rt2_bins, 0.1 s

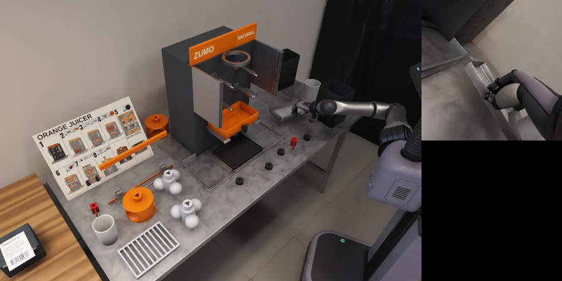R 484 -406 795, 34 -15 -93, 85 -38 37, 0, tips 14 36 102, 17 46 105, 2 43 105, -10 42 101. Base. Camera 371 926 1775, 30 -67 -68, -92 -40 0

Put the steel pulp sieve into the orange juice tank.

0 129 139 142 129 128 129 254 128 128 128 128 128 128 128 128 128 128 128 128 128 128 128
